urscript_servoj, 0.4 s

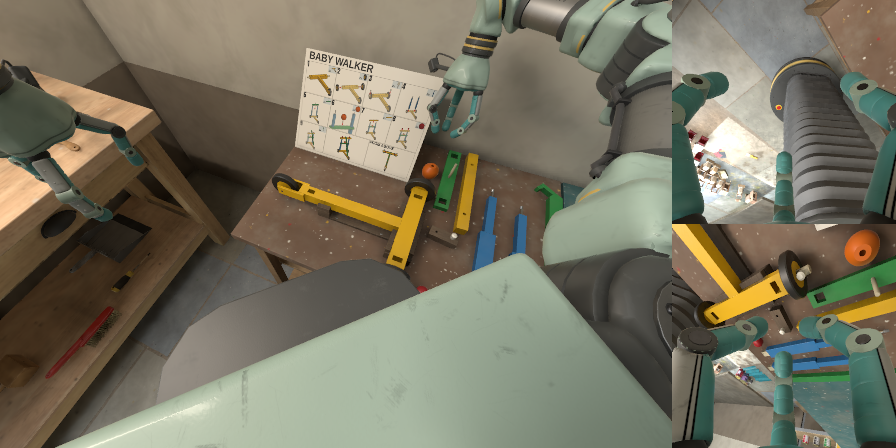R joints 102 60 -109 68 -107 120 -110, 471 -464 240, -25 23 -94, -27 -95 -16, 32, tips 0 -25 147, 21 12 147, -21 12 147. L joints 102 45 -81 108 -124 130 -35, 455 218 349, 0 0 -100, 60 -80 0, 104, tips 0 61 147, 52 -30 147, -52 -30 147. Torso joints 389. Base. Camera 89 -26 648, 48 -19 -86, -37 -93 0
servoj([1.7850, 1.0468, -1.9020, 1.1847, -1.8751, 2.0956, -1.9116]) # right
rq_move(197) # right
set_thumb([0.000, -0.025, 0.147]) # right
set_index([0.021, 0.012, 0.147]) # right
set_middle([-0.021, 0.012, 0.147]) # right
servoj([1.7741, 0.7799, -1.4096, 1.8922, -2.1613, 2.2749, -0.6061]) # left
rq_move(68) # left
set_thumb([0.000, 0.061, 0.147]) # left
set_index([0.052, -0.030, 0.147]) # left
set_middle([-0.052, -0.030, 0.147]) # left
set_torso([0.389])
set_base([0.000, 0.000, 0.0000])

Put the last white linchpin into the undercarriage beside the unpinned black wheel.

servoj([1.7889, 1.0639, -1.9015, 1.1981, -1.8759, 2.0935, -1.9145]) # right
set_index([0.020, 0.011, 0.146]) # right
servoj([1.7792, 0.7753, -1.4028, 1.9119, -2.1600, 2.2826, -0.5855]) # left
rq_move(66) # left
set_middle([-0.053, -0.030, 0.147]) # left
set_base([-0.028, -0.032, -0.0396])
